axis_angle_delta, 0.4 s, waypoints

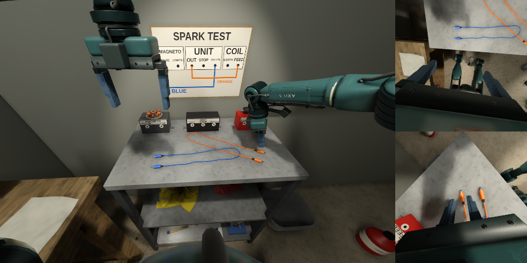R 550 -216 61, -11 -32 -94, -94 35 -1, 27. L 383 164 293, 0 0 -100, 0 -100 0, 110. Camera 116 8 418, 80 7 -60, 9 -100 0

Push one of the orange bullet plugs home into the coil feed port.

right position: -0.2 -0.2 -4.7; rotation: -0.02 -0.10 -0.99 0.5
left position: 0.0 0.0 0.0
